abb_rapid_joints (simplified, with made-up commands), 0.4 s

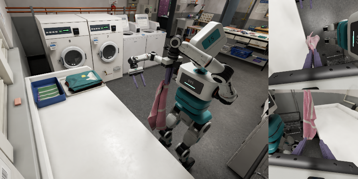R joints 115 86 -109 102 -36 74 -61, 411 -279 1068, 12 81 -57, 96 -24 -14, 59. L joints 137 1 -96 55 -47 112 -32, 412 -2 1264, 0 0 -100, -100 4 0, 7. Torso joints 350. Base. Camera 1037 528 1731, -47 -68 -57, -84 53 6
T_ROB_R: MoveAbsJ [115.0,86.4,-108.8,101.9,-35.8,74.3,-61.3], v10, fine, tool0;
T_ROB_R: g_MoveTo 59.1;
T_ROB_L: MoveAbsJ [136.7,1.3,-95.7,55.3,-47.3,111.9,-31.9], v10, fine, tool0;
T_ROB_L: g_MoveTo 7.0;
Set_torso [349.8];
Set_base [0.0,0.0,0.0];

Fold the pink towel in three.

T_ROB_L: MoveAbsJ [136.7,1.3,-95.7,55.3,-47.3,111.9,-32.0], v10, fine, tool0;
T_ROB_L: g_MoveTo 7.3;
Set_base [0.3,0.0,0.0];
